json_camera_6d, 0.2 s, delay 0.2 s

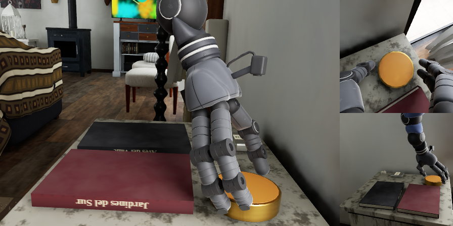R 111 92 433, 35 93 -6, -53 14 -84, 113, tips 0 -68 177, 15 68 178, -15 68 178. Camera 238, 4 -96 -26
{"arm": {"position": [0.111, 0.092, 0.433], "rotation": [0.771, -0.331, -0.543, -0.528, 0.143, -0.837], "gripper": 0.113, "thumb": [0.000, -0.068, 0.177], "index": [0.015, 0.068, 0.178], "middle": [-0.015, 0.068, 0.178]}}

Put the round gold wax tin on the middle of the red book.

{"arm": {"position": [0.111, 0.098, 0.436], "rotation": [0.770, -0.335, -0.543, -0.527, 0.146, -0.837], "gripper": 0.105, "thumb": [0.000, -0.068, 0.177], "index": [0.015, 0.064, 0.178], "middle": [-0.015, 0.064, 0.178]}}
